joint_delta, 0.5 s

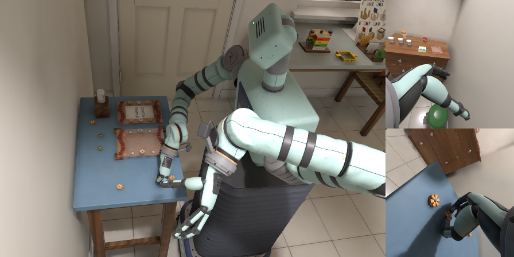R joints 38 31 -61 116 42 -71 15, 385 12 -1, 35 -7 -94, 20 98 0, 9, tips 14 24 90, 15 54 91, 6 37 58. L joints 40 139 -8 127 -116 88 -40, 425 413 478, 83 -2 -55, 16 -95 28, 81, tips 13 10 103, 18 -89 104, 3 -89 105. Torso joints 215. Base. Camera 512 722 1023, -22 -67 -71, -98 17 13

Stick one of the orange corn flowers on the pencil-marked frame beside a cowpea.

R517522512535543474505497t500501499i500497499m500500499 L500500500500500500500500
